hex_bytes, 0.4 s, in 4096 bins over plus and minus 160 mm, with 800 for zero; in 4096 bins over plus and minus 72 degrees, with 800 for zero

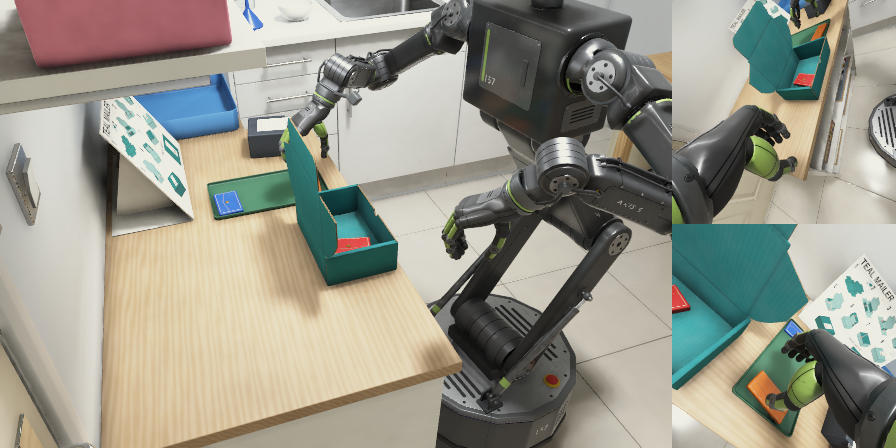R -88 676 1217, 0 100 1, -88 1 -47, 71, tips 15 4 124, 21 90 126, 4 90 125, -13 90 122, -27 88 109. L 219 597 745, 1 100 1, 87 0 -49, 31, tips 15 -24 124, 21 -70 126, 4 -70 125, -12 -70 122, -27 -72 110. Base. Camera 1589, -2 59 81, 100 3 0

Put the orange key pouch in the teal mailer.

7537D48BC7FB8059D94458008008008008008008008008008008008008008008007FF802800800800800AE0800800800800800800800800800800800800800800800800800800
